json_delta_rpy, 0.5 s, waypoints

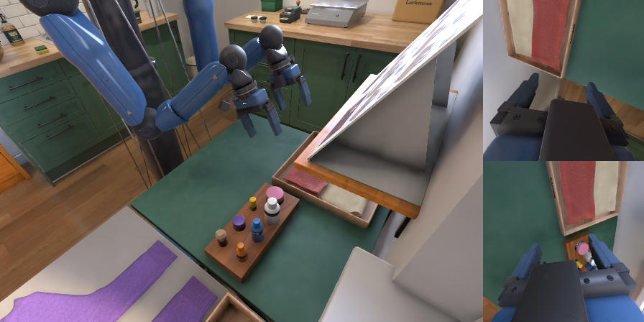R 431 58 158, 43 1 -90, 90 0 43, 94. L 430 246 160, 44 0 -90, -90 0 -44, 94. Base. Camera 781 -453 608, -49 55 -68, 79 61 -7

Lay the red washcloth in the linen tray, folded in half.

{"right": {"position": {"x": -4.8, "y": -0.5, "z": 0.7}, "rotation": {"roll": -0.3, "pitch": -0.1, "yaw": 0.0}}, "left": {"position": {"x": -4.3, "y": 0.3, "z": 0.5}, "rotation": {"roll": -0.3, "pitch": -0.2, "yaw": 0.0}}, "base": {"forward": 0.0, "left": 0.1, "turn_left": 0.0}}
